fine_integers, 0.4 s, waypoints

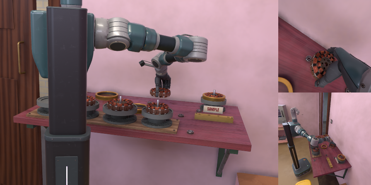R 544 -443 78, 0 0 -100, 92 -39 0, 96, tips 15 -10 123, 21 115 119, 4 115 121, -13 111 119, -28 108 100. Base. Camera -1071 -97 478, 96 -14 -24, -13 -99 4
54353,-44300,7752,26199,17321,65,9600,1531,-1039,12265,2087,11469,11872,365,11451,12066,-1299,11067,11930,-2815,10759,10013,0,0,0

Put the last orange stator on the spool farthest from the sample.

52491,-35904,9402,24806,19288,62,9447,1477,1866,12566,2044,9976,12311,392,10370,12276,-1196,10607,12061,-2812,10767,10034,-27,21,-7
